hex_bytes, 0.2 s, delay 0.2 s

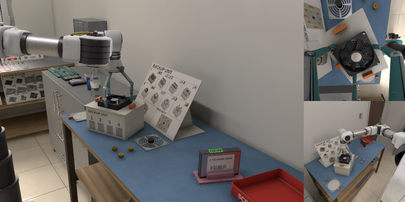R -170 495 1353, 0 100 1, -100 0 -1, 133, tips 0 -74 200, 62 36 200, -64 38 200. Base. Camera 1463, 0 35 94, 100 -1 0

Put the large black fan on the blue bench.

7F57F878B80080080055D8008008008008008008097F3802800800800
